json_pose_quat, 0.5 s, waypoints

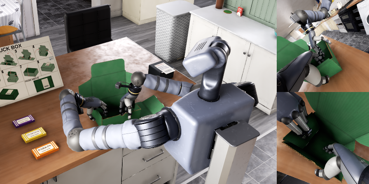R 528 30 985, -45 19 -87, 89 0 -46, 78, tips 18 12 125, 22 106 124, 4 105 125, -12 105 122, -28 103 103. L 581 163 996, 1 -27 -96, 8 96 -27, 45, tips 15 -19 124, 24 -81 125, 7 -78 125, -10 -40 64, -21 -39 60. Base. Camera -671 803 2129, 67 -47 -57, -54 -84 6
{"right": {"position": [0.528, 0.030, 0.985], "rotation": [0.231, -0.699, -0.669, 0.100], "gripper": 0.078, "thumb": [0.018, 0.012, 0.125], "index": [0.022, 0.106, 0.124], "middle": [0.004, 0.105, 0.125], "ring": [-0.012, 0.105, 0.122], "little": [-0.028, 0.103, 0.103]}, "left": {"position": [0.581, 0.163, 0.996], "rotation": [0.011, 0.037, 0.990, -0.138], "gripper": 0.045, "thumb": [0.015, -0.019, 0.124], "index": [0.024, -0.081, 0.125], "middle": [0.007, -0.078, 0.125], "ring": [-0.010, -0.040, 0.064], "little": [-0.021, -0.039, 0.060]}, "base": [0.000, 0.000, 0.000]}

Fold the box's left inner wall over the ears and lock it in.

{"right": {"position": [0.529, 0.030, 0.973], "rotation": [0.248, -0.695, -0.665, 0.112], "gripper": 0.081, "thumb": [0.018, 0.012, 0.126], "middle": [0.004, 0.110, 0.124], "ring": [-0.013, 0.111, 0.120], "little": [-0.028, 0.105, 0.103]}, "left": {"position": [0.582, 0.169, 1.000], "rotation": [-0.001, 0.036, 0.999, -0.033], "gripper": 0.042, "thumb": [0.016, -0.021, 0.124], "index": [0.024, -0.078, 0.125], "middle": [0.006, -0.078, 0.125], "ring": [-0.010, -0.040, 0.063], "little": [-0.021, -0.039, 0.058]}}
